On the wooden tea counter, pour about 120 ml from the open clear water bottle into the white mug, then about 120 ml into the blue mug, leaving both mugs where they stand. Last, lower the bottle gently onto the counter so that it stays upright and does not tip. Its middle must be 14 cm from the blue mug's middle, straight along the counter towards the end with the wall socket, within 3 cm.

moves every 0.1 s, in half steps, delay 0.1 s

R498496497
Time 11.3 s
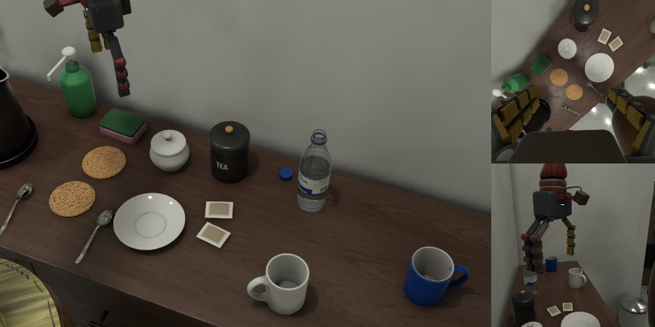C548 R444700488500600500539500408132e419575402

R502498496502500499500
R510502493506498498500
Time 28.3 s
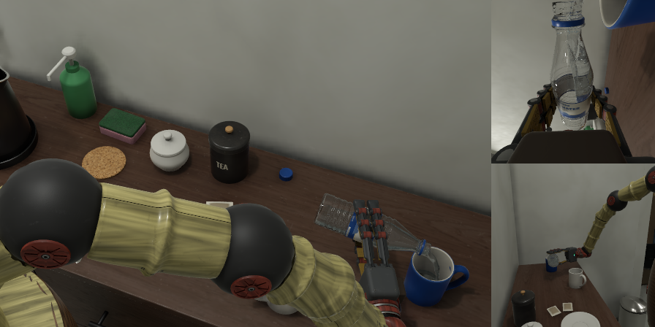C548 R561743434496496600491600503060e504660359

R497492499501500502500
R497494499501500502500
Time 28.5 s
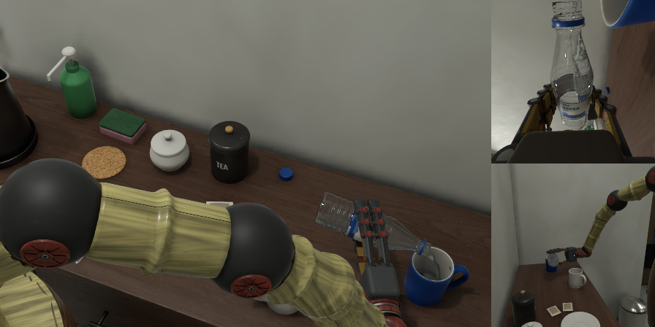C548 R561743433496496600491599504060e504660359

R498494501501500502500
R497494499501500502500
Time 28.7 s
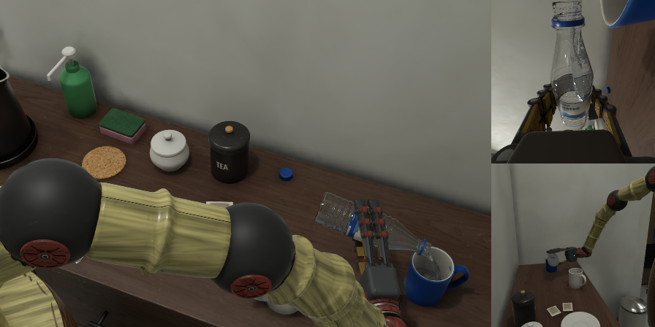C548 R561743434496495600490599504060e504660359

R497492499501500502500
R499492498502500503500
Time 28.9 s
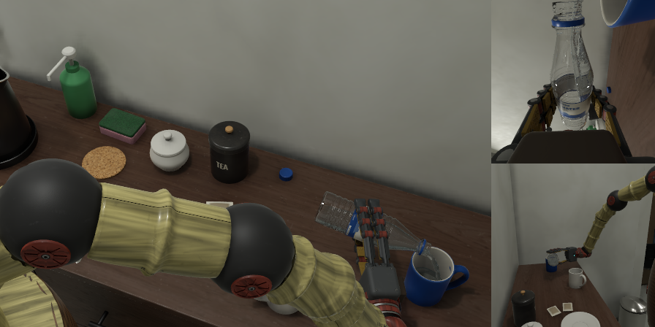C548 R561742433496495600489599505060e504660359

hold
hold
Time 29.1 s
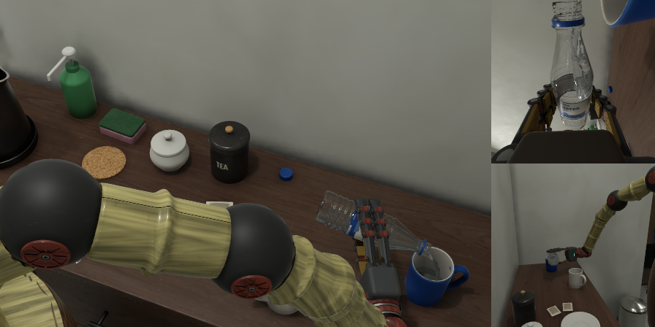C548 R561742433496494600488599505060e504660359

R496502501497500492500
R494510502491500484500
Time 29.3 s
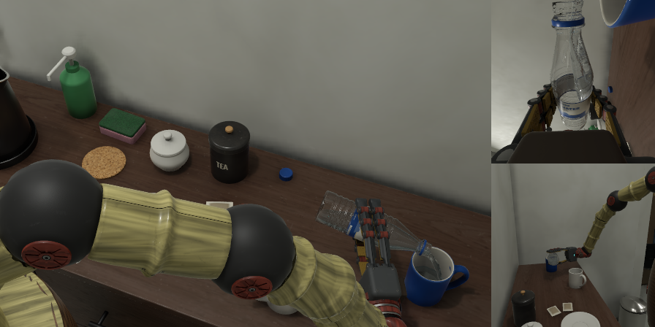C548 R561742433496494600488599505060e504660359

R492512503490500478500
R494510502490500475500
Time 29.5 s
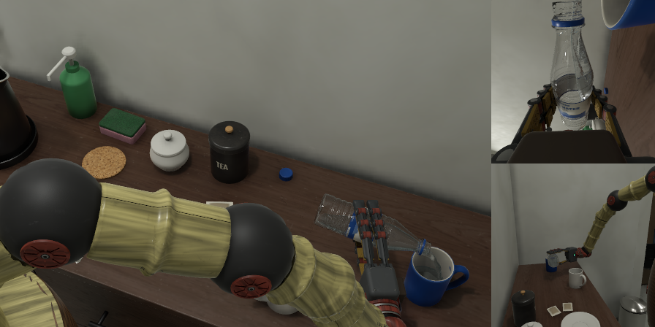C548 R561744434496498600495600502060e504660359

R496508501489500474500e493500500
R497506499489500476500e491496501
